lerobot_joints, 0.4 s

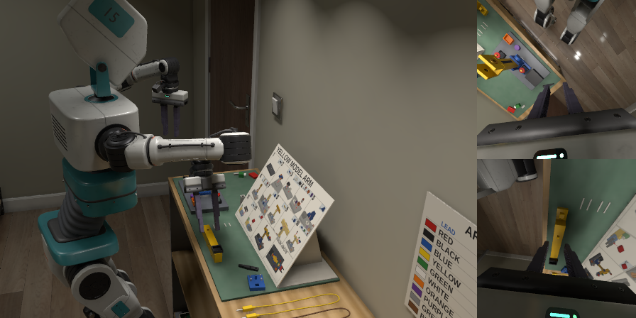R joints 100 41 -117 128 -91 99 10, 299 -279 868, -13 -48 -87, 97 -26 0, 40. L joints 93 44 -69 116 102 -109 115, 379 174 1027, 0 0 -100, -65 76 0, 34. Torso joints 341. Base. Camera -354 -1464 1706, 49 77 -40, 85 -53 3
{"right_j1.pos": 100.3, "right_j2.pos": 41.0, "right_j3.pos": -117.3, "right_j4.pos": 127.8, "right_j5.pos": -91.0, "right_j6.pos": 98.7, "right_j7.pos": 10.3, "right_grip.pos": 31, "left_j1.pos": 92.5, "left_j2.pos": 43.6, "left_j3.pos": -69.4, "left_j4.pos": 116.4, "left_j5.pos": 101.9, "left_j6.pos": -109.2, "left_j7.pos": 115.4, "left_grip.pos": 26, "t1.pos": 341.4, "forward.pos": 0.0, "left.pos": 0.0, "turn_left.pos": 0.0}

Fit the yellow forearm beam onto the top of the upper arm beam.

{"right_j1.pos": 96.6, "right_j2.pos": 40.0, "right_j3.pos": -119.3, "right_j4.pos": 125.9, "right_j5.pos": -94.8, "right_j6.pos": 96.5, "right_j7.pos": 11.2, "right_grip.pos": 10, "left_j1.pos": 92.5, "left_j2.pos": 43.6, "left_j3.pos": -69.4, "left_j4.pos": 116.4, "left_j5.pos": 101.9, "left_j6.pos": -109.1, "left_j7.pos": 115.4, "left_grip.pos": 26, "t1.pos": 341.4, "forward.pos": 0.0, "left.pos": 0.0, "turn_left.pos": 0.0}
